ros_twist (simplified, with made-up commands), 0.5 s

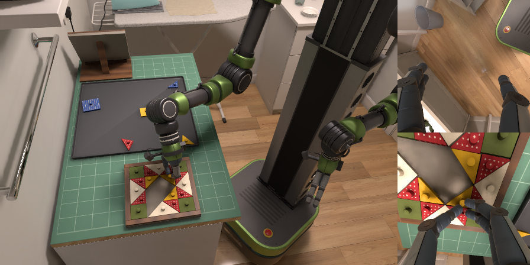R 556 -113 43, 0 0 -100, -26 -97 0, 3, tips 0 -10 145, 12 10 146, -12 9 146. L 213 240 21, 36 24 -90, -89 -20 -41, 126, tips 0 75 145, 12 -74 147, -12 -74 147. Base. Camera 895 369 870, -47 -50 -73, -76 64 5

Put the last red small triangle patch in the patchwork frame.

right_twist: {linear: {x: 0.001, y: -0.004, z: 0.031}, angular: {x: 0.00, y: 0.00, z: -0.02}}
right_gripper: {position: 0.010}
right_thumb: {thumb_x: 0.000, thumb_y: 0.000, thumb_z: 0.000}
right_index: {index_x: 0.000, index_y: 0.000, index_z: 0.000}
right_middle: {middle_x: 0.000, middle_y: 0.000, middle_z: 0.000}
left_twist: {linear: {x: 0.000, y: 0.000, z: 0.000}, angular: {x: 0.00, y: 0.00, z: 0.00}}
left_gripper: {position: 0.126}
left_thumb: {thumb_x: 0.000, thumb_y: 0.000, thumb_z: 0.000}
left_index: {index_x: 0.000, index_y: 0.000, index_z: 0.000}
left_middle: {middle_x: 0.000, middle_y: 0.000, middle_z: 0.000}
cmd_vel: {linear: {x: 0.000, y: 0.000}, angular: {z: 0.000}}
